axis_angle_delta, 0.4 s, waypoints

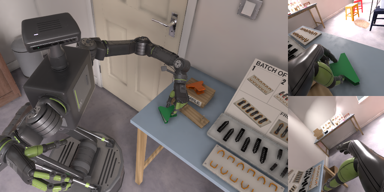R 224 -405 336, 85 46 -27, 49 -87 6, 96, tips 15 -12 123, 21 106 124, 4 106 125, -13 107 122, -28 104 102. L 493 80 35, -29 -29 -91, -47 87 -13, 25, tips 16 -19 124, 14 -72 125, 7 -45 63, -10 -43 56, -22 -42 51. Base. Camera 447 -649 892, -8 68 -73, 98 17 5

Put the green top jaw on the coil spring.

right position: 0.0 0.0 0.0
left position: 0.1 -0.2 -0.7; rotation: 0.88 0.48 0.00 7.4; gripper: 1.0; thumb: 0.1 -1.7 -0.3; index: 0.3 1.7 -0.4; middle: 0.0 0.0 0.0; ring: 0.0 0.0 0.0; little: 0.0 0.0 0.0
base: 0.0 0.0 0.0
